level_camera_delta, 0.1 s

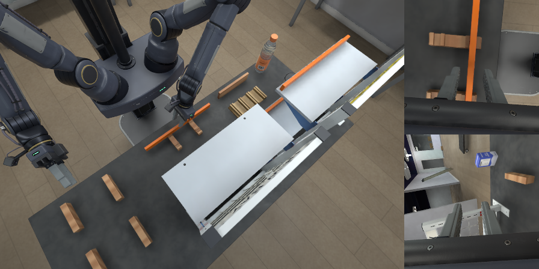R -377 617 85, 60 33 -73, -21 94 25, 29. L -81 819 391, -27 94 -21, -63 0 78, 36. Base. Camera 912, 3 93 37, 100 -4 0

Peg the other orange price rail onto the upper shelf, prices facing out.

R489501494501500501500 L500500500500500500500 B500500500
